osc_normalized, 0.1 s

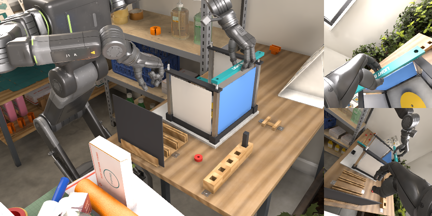R 470 -75 1087, 3 9 -100, 17 98 9, 23, tips 15 28 125, 24 66 126, 7 66 126, -10 40 66, -22 39 59. L 627 218 1078, 2 0 -100, -100 5 -2, 20, tips 15 -28 124, 23 -63 126, 6 -64 125, -10 -42 56, -22 -42 51. Base. Camera 1130 -757 1629, -56 62 -56, 76 65 -5

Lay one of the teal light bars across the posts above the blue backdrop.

[0.000, 0.000, 0.000, 0.000, 0.000, 0.000, 0.52, 0.000, 0.000, 0.000, 0.000, 0.000, 0.000, 0.000, 0.000, 0.000, 0.000, 0.000, 0.000, 0.000, 0.000, 0.000, -0.001, 0.001, -0.013, 0.000, 0.000, 0.000, 0.89, 0.000, 0.000, 0.000, 0.000, 0.000, 0.000, 0.000, 0.000, 0.000, 0.000, 0.000, 0.000, 0.000, 0.000, 0.000, 0.000, 0.000, 0.000]
